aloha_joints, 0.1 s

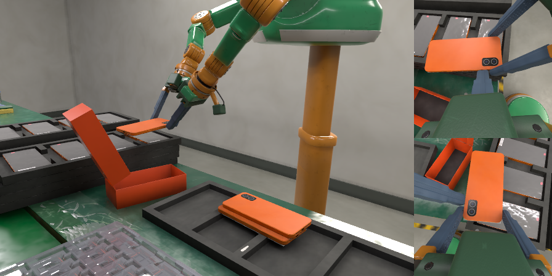R joints 70 12 -114 88 -146 38 -122, 396 67 131, 38 44 -81, 77 -64 2, 75. L joints 57 58 -108 113 2 -31 69, 374 120 128, 53 -39 -75, -60 -80 -1, 0. Torso joints 902. Camera 317 967 331, -5 -96 -27, -100 5 1
[0.992, 1.009, -1.893, 1.979, 0.041, -0.540, 1.212, 0.00, 1.227, 0.211, -1.997, 1.541, -2.545, 0.657, -2.125, 0.93, 0.902]

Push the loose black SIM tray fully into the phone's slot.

[0.972, 1.017, -1.879, 1.982, 0.012, -0.533, 1.223, 0.00, 1.228, 0.214, -2.000, 1.550, -2.538, 0.635, -2.135, 0.81, 0.902]
